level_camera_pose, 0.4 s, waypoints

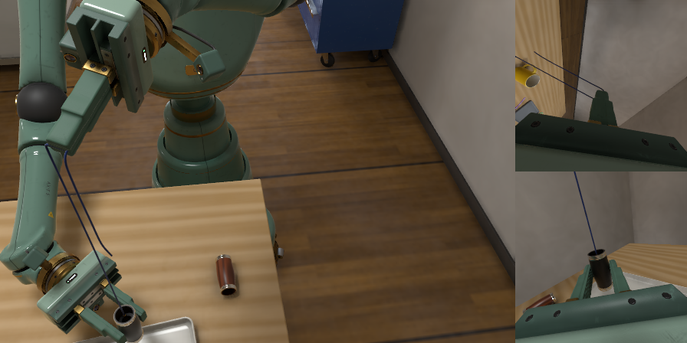R -179 610 275, 84 0 -55, -55 0 -84, 30. L -161 258 282, -30 26 -92, 10 -95 -30, 0. Camera 713, 1 73 68, 100 -1 0
R455652319584500445445500416030 L460565320470526408510405470000

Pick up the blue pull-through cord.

R455652319584499445445500416026 L460587320470526408510405470000
